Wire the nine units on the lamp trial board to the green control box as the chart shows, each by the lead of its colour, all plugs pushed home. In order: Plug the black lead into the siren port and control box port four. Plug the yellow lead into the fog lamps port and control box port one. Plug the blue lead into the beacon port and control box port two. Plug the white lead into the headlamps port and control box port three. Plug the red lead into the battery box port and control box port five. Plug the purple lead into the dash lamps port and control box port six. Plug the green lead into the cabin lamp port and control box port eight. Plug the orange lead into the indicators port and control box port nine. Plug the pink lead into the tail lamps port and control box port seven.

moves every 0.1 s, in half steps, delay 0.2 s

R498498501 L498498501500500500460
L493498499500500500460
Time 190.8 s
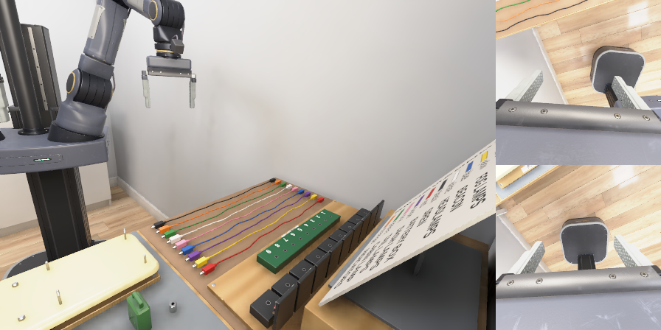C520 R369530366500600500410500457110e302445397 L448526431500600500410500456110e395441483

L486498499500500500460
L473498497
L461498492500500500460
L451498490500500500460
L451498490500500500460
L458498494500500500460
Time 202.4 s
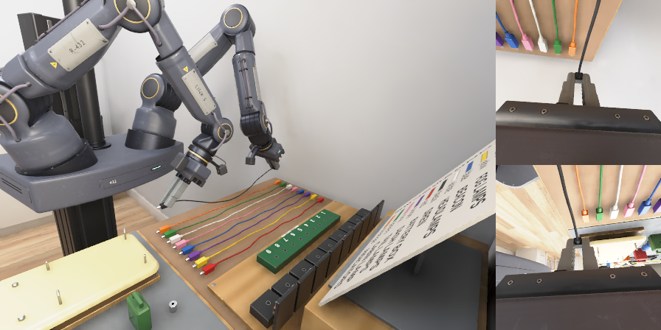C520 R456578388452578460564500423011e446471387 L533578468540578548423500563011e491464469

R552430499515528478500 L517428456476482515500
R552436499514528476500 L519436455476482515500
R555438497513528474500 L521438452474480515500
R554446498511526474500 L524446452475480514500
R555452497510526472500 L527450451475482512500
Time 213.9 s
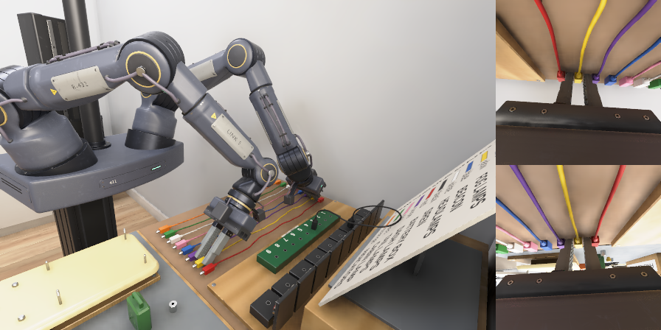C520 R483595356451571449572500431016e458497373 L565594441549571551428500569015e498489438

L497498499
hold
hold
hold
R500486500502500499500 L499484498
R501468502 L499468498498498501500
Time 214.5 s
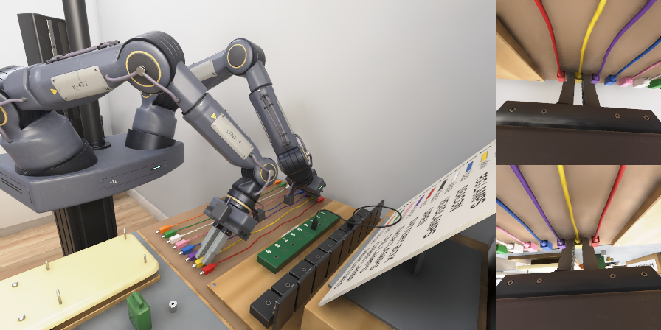C520 R483595356451571449572500431011e458497373 L565594441549571551428500569011e498489438

R508444507504504495500 L497442495495492503500
R517428514509506491500 L496426493490488508500
R527412519514510488500 L500410488486482512500
R534406525516512484500 L501408486483476514500
R541408525517512481500e475456480 L502408478478472514500
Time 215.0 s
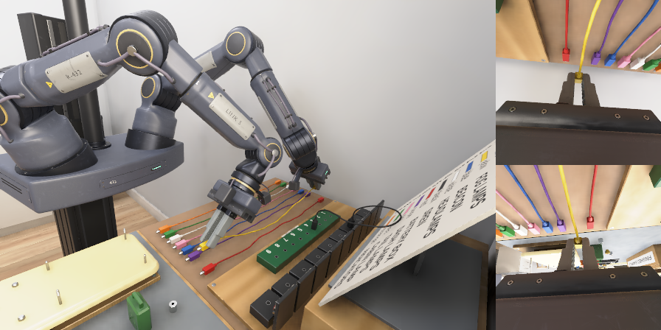C520 R486583358453575454570500429011e455490372 L564582440543575550424500565011e497482442

R544416526518512479500 L501414477476472515500
R542424527518514479500 L503424476475472514500
R545430528518512479500 L504432475475474514500
R545438528517512477500 L503438473475474512500
R546442525519512476500 L504442470472474511500
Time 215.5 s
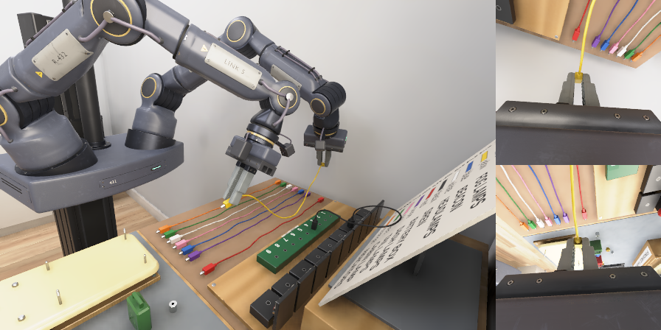C520 R497561365463589471561500421011e448478368 L565561434521588542410501544011e496475452

R544450526519512476500 L503448469471474509500
R546454525518512474500 L506452469471474509500
R547458527515512473500 L509458467472476507500
R547460522515512473500 L509462467471476505500
R548462524515512473500 L510466469470476503500
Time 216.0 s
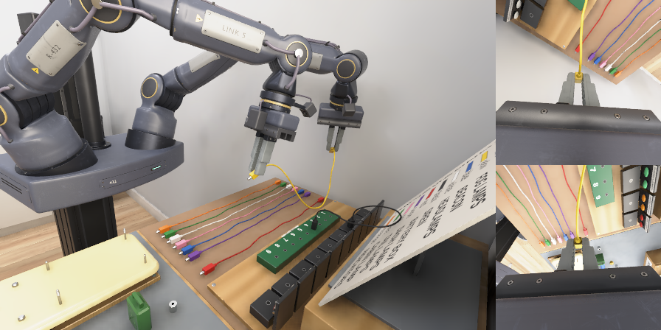C520 R510547372482598489553500415011e445473366 L567547426505598521402500522011e498477455

R549466523517512472500 L512466468470474503500
R550470525514510472500 L514468467469476501500
R548472521514510472500 L516472466468476500500
R551472522514512472500 L518472467470476499500
R553476521514512472500 L520476466469476497500
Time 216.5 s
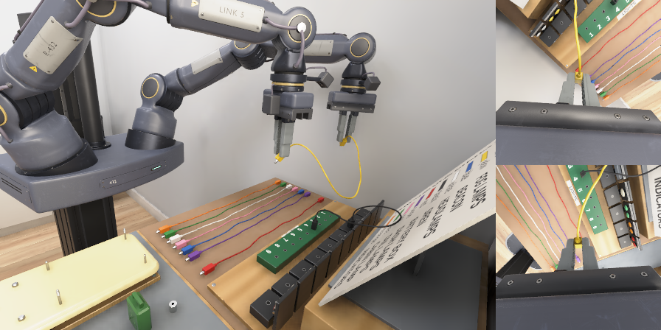C520 R524539378505600502544500410011e443471365 L571539418500600494400500501011e501481456

R556478522513510470500 L522478465468476495500
R556480522510510469500 L522480465469476494500
R558482518510512469500 L523482462469478494500
R563486518510512469500 L526484460470478491500
R568488515510510469500 L530486458469476490500
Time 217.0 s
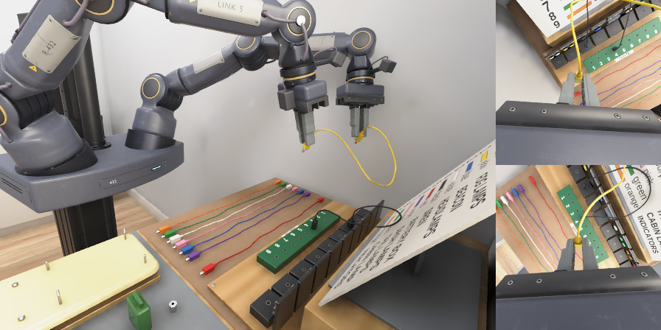C520 R538533384531594511534500406011e442470364 L578533409507594468402500479011e502482460

R572488515510510469500 L534488454469476490500
R582496512510510469500 L541496450470476487500
R592506509508512468500 L548508446472478486500
R592526509507510471500 L549524452474480487500
R587546516506508474500 L544544464477482488500
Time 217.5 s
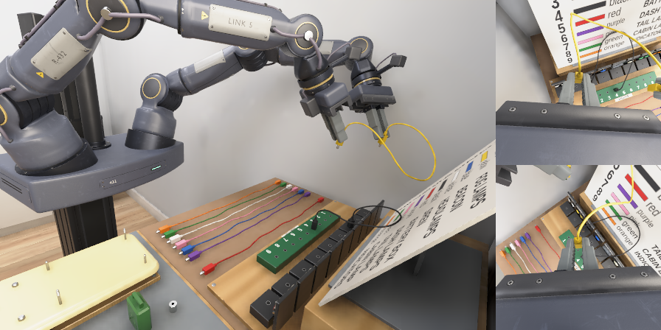C520 R558531387556582515525501403011e447475367 L587531397524581447409500459011e502482464

R549570530504506482500 L513568491485486490500
R505584545501504490500 L477586517492492493500
R472588548 L454588532
R462596544499500498500 L452594533
R468604534 L463604528
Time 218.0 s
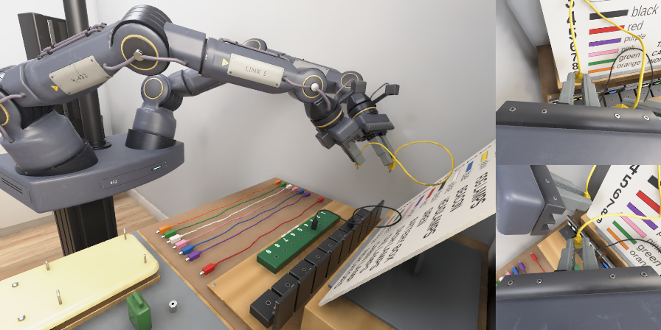C520 R571547395569571514519500402011e455489373 L591547394537570439415500448011e505486468

R475608525 L474606519
R484602513 L482600510
R489588506 L489586506
R494564501 L493564504
R496544500 L496542500
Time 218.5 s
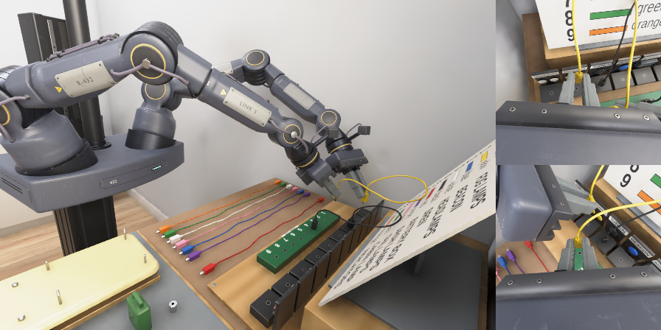C520 R566574401569571514519500402011e457493377 L584574399537571439414500448011e507493477

R496520500 L497520499
hold
hold
hold
hold
hold
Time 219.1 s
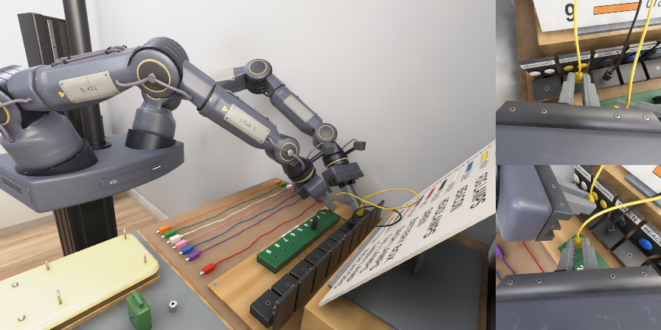C520 R565582402569571514519500402011e459499379 L584582399537571439414500448011e509500477

R497502499 L497500499
R499506498 L496504500
R497508499 L496508500
R497510499 L497510499
R497512499 L497512499
R497516499 L497516499
R497524499 L497524499
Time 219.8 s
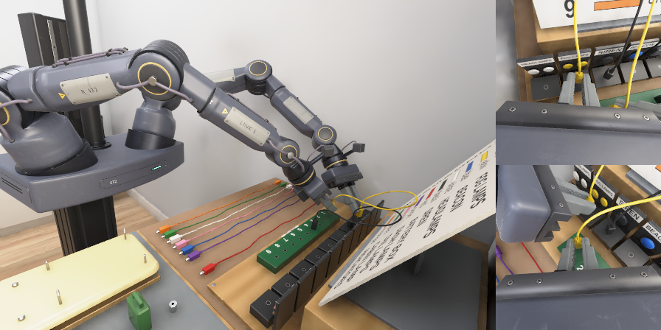C520 R565584402569571514519500402011e459501379 L584584399537571439414500448011e510501477

R497530499 L497528499
R498528501 L497526499
L497522499
hold
hold
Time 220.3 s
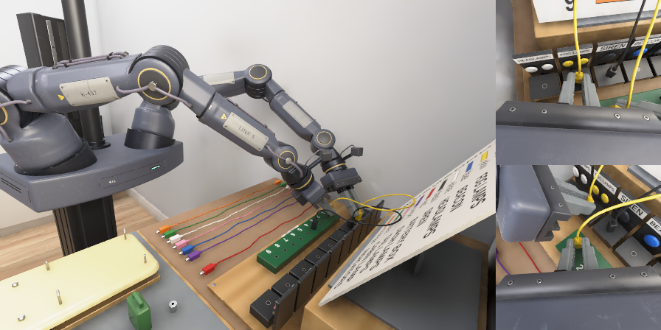C520 R565586402570570514519500402011e460503379 L584586399537569439414500448011e510505478

R497510499 L497508499
R497502499499500503510 L497500499504500503510
R497500499499500503505 L497498499503500501505
hold
hold
hold
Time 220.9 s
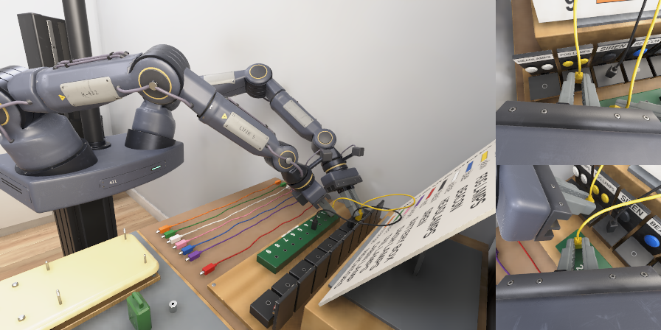C520 R565586402570570514519500402011e460503379 L584586399537570439414500448015e510504477

hold
L496496500
R490496499 L494496506
R485494497 L492494511
R480488497 L490490515
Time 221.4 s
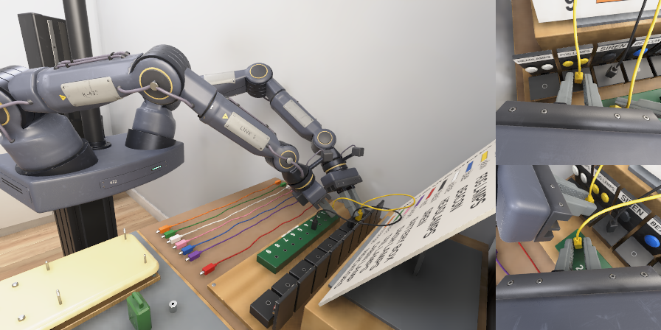C520 R565587401569571514519500402016e460503379 L584586399537571439414500448016e510503477

R477480495 L485482518
R468466492499498503500 L479466521504502503500
R459450488499496507500 L473450522507506505500
R450448484497494515500 L470448516514514508500
R444452478495492523500e474458446 L468452517522520511500
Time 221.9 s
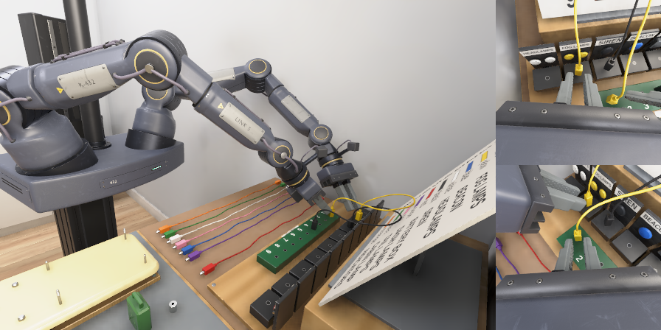C520 R560583400569571514520500402016e457494378 L581582404536571440414500449016e509498481

R446462477493488529500e477472446 L473460517525524512500
R447464474491488530500e480480456 L477464520527524512500e495478475
R447470479490488528500e486484471 L479472521527524512500
R446472477490488528500e487486477 L480472522528524510500
R446476477491488530500e490488485 L482474521529524507500
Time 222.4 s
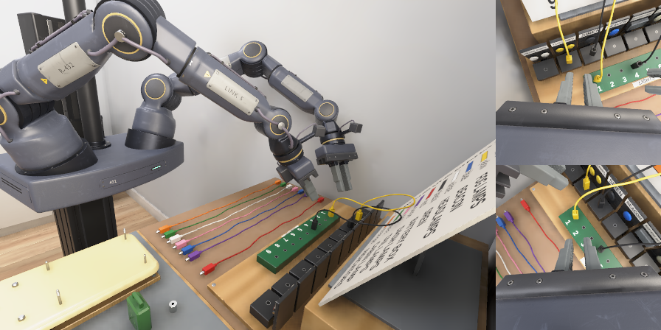C520 R547571396553584515527500404016e451483367 L574571408520584449407500464016e505486478

R445478475491490530500 L483476523529524507500
R446482477490490528500 L481482524529524507500
R446484477489488526500 L482484526530524504500
R445486475488488527500 L482486526530526501500
R445488475488488527500 L482488526530524501500
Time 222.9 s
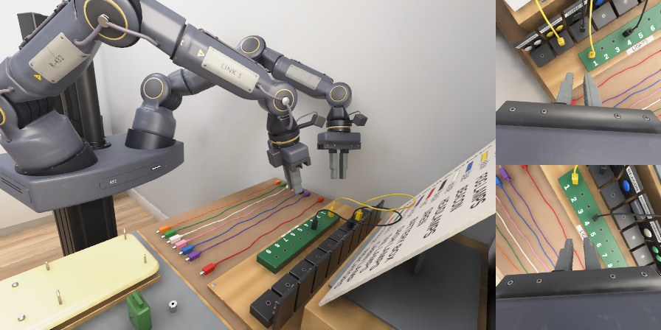C520 R534566390529595511537500407016e448478364 L570565415505595469401500485016e504484471

R446494477488490527500 L482494526530524500500
R444498476487490526500 L483496528530524500500
R442500477485488527500 L482498530529524498500
R442502477485488527500 L483500532530524497500
R444506476484488525500 L484504534529524495500
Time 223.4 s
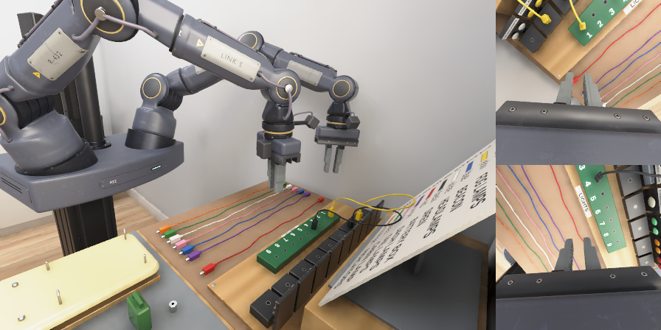C520 R521563384505600503546500411016e447476364 L567563422500600495400500507016e502482464

R443508475484488525500 L485508536528524493500
R441510476484488525500 L486510537528524493500
R439514477484490525500 L486512537529524491500
R441516476483490523500 L486514537528524489500
R442518477483488523500 L486516537526524490500
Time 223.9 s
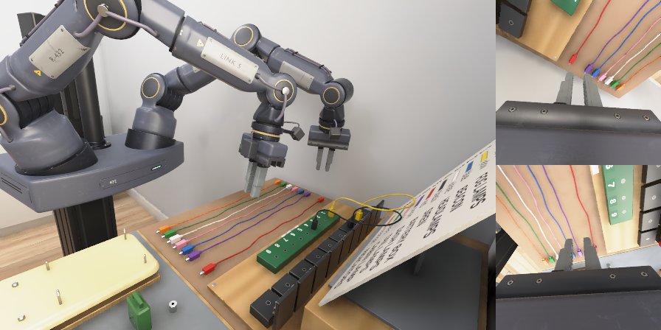C520 R506565378483598488556500417016e447475367 L563565431506598520404500529016e500478460

R439522477481488524500 L484520536527524487500
R441526476481490524500 L484522534526524485500
R441528476480490522500 L482528533526524485500
R441532476480488522500 L482532533526524485500
R442540477479488521500 L481540531524524485500
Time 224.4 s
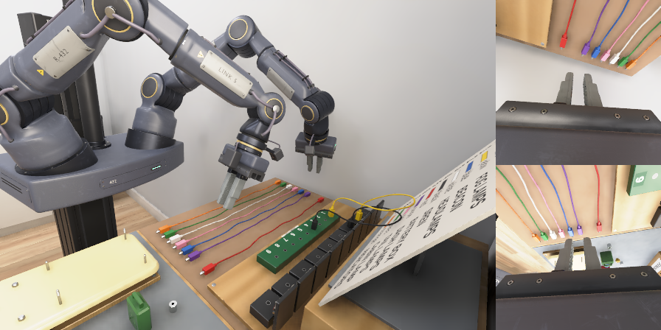C520 R491571372464589471563500423016e448476370 L560570440523589540413501549016e496473456

R442548477481490520500 L480546529523524483500
R451554481484492516500 L482554526519520485500e502524462
R460558486487492514500 L486556519514516488500
R476550490491494509500 L491548512509508491500
R486536496 L494536506504504495500
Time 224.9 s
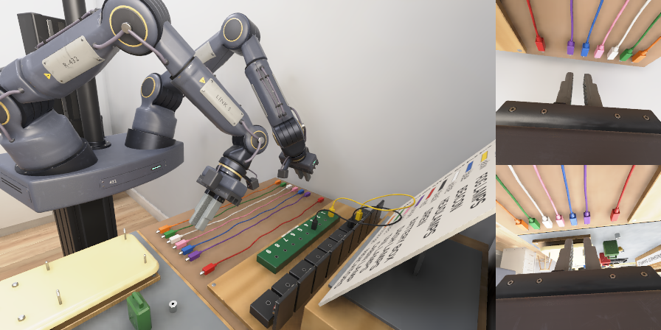C520 R477582366453575453570500429016e452482375 L556582448544575550425500566016e494474447

R496518497 L496518500
hold
hold
hold
R498498501
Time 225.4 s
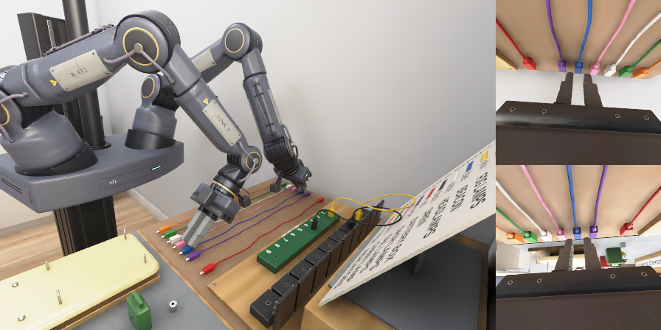C520 R474591365451571449572500431016e455489376 L555590450549571551428500569016e495480443

R498500501 L499500498
R498504501 L499504498
R498508501 L500508500
R497510499 L498510501
R497512499 L498510501
R497512499 L497510499
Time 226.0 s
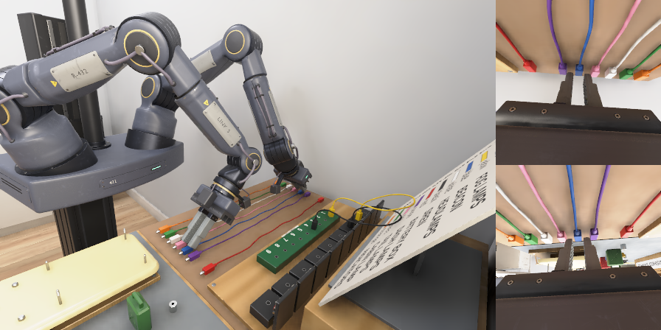C520 R474592365451571449572500431016e456489377 L555592450549571551428500569016e496481442

R498510501 L497510499
R498508501 L497510499
R498506501
hold
hold
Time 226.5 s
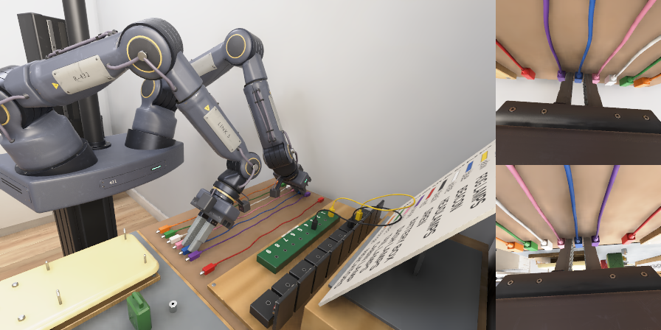C520 R474595365451571449572500431016e456491377 L555594450549571551428500569016e497483441

R497500499500500500484 L498500501500500500484
hold
hold
hold
hold
hold
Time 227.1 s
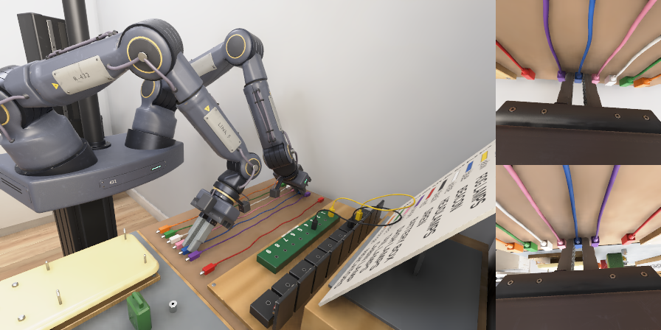C520 R474595365451571449572500431011e456492377 L555594450549571551428500569011e497483441

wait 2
R500486500 L497484499
R501468502501502497500 L496466497498498501500
R509442504503504494500e483462482 L498442492495492503500
R516426507509506491500e476450477 L498426488492486507500
R528412510514510488500e469442474 L498412480486480512500
R536404512516512484500e465442474 L495404475481474515500
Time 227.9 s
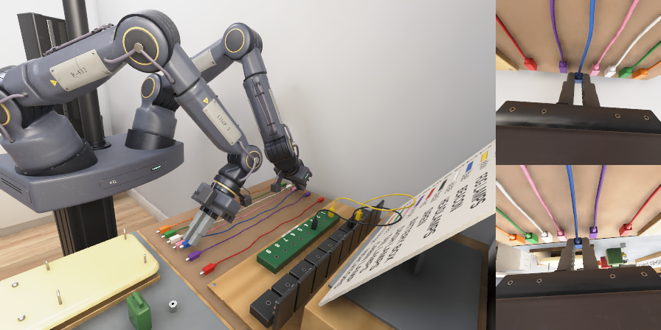C520 R475587366452573451571499430011e453484374 L555587449546573551425501567011e494476446

R543408513517512481500 L496408472478472514500
R545418512518512479500 L498416471476472515500
R546426509518512479500 L500426470475472514500
R548430508518514479500 L501430470475472512500
R549438510518514479500 L500438468475474512500
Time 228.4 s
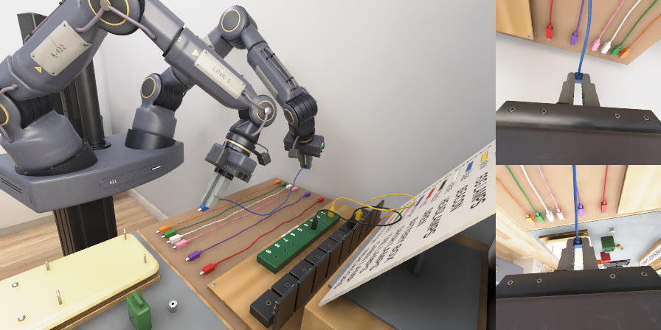C520 R486564369461586468563500423011e444471368 L555564442525586544412500548011e491467457

R551444506517512477500 L501444470474474510500
R551450506516512475500 L503450469473474508500
R553454505518512474500 L505452468472474507500
R555458504518512474500 L505456468470474508500
R557460500515512473500 L504462466469474506500
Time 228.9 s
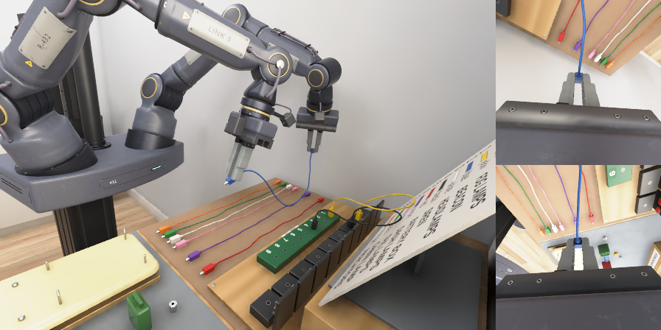C520 R498551371475595484555500416011e440468365 L556551435509595529404500528011e491466462

R555464500513512474500 L504466466470474503500
R557466500514512472500 L506466465471474502500
R557470500514510472500 L507470464470476500500
R561472498514512472500 L509472463468476500500
R563476497514512472500 L509474463469476497500
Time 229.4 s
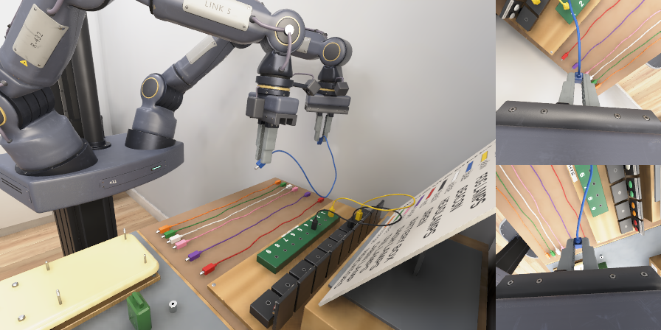C520 R513541371497600499546500411011e438467362 L557541426500600503400500505011e492466466

R563476497513512470500 L509474463469476497500
R564478496511510471500 L509478458470476496500
R563480495511510471500 L512480459469476494500
R568482494510512469500 L513482457470476491500
R570484494510512469500 L514482456469476490500
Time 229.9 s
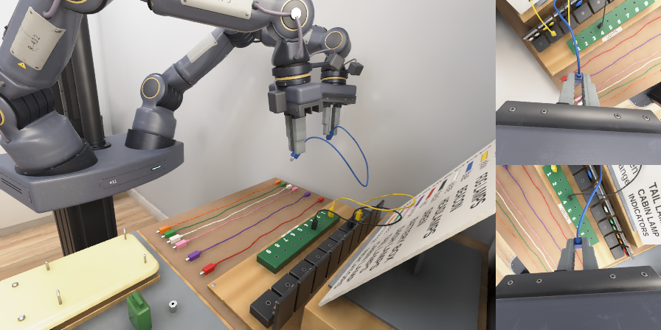C520 R531534371523597509536500407011e439469359 L560535416504597476402500483011e491465471

R574488493509510470500 L517486452469476490500
R581490489509510470500 L521490447469474490500
R587496488508512468500 L525496438473476488500
R593504487509512467500 L528502432473476485500
R593522490507510471500 L528522430473478485500
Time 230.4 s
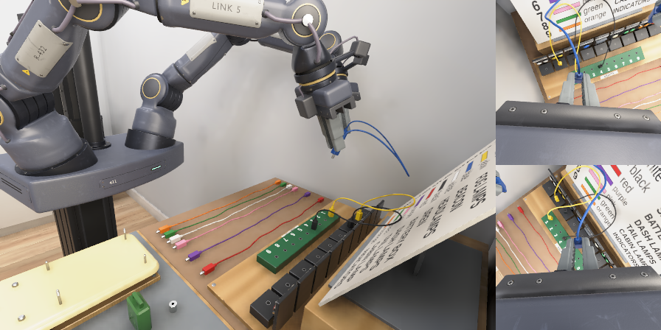C520 R550531369548587513527500404011e443475358 L565531404520586453408500461011e490463474

R585544496506510474500 L521544438476480486500
R548568521503506480500 L496568468485486490500
R504586541500504488500 L467584502492492493500
R472594548499502494500 L451594527
R461596545 L452596533
